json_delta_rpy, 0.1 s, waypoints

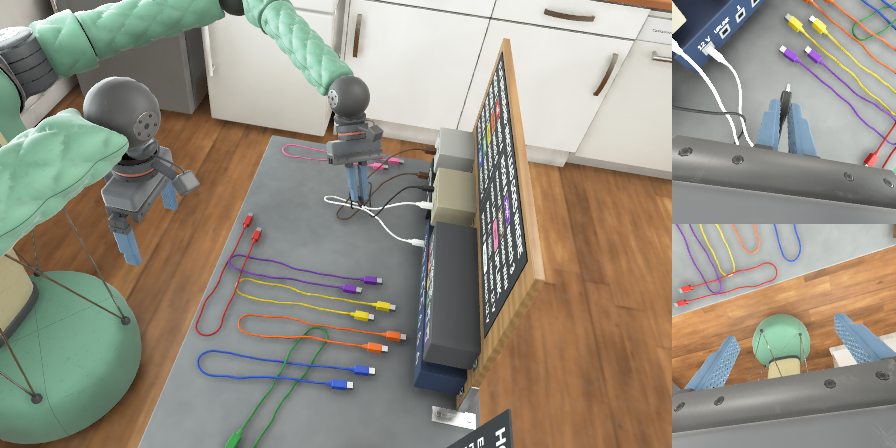R 619 -168 309, 0 0 -100, 0 -100 0, 110. L 891 188 141, 30 -49 -82, -86 -52 0, 11. Camera 968 -635 902, -10 68 -72, 97 23 8

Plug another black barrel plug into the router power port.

{"right": {"position": {"x": 0.1, "y": -0.6, "z": -0.1}}, "left": {"position": {"x": -7.5, "y": 22.4, "z": 6.8}, "rotation": {"roll": 0.0, "pitch": 0.0, "yaw": 9.9}, "grip": 0.00}}
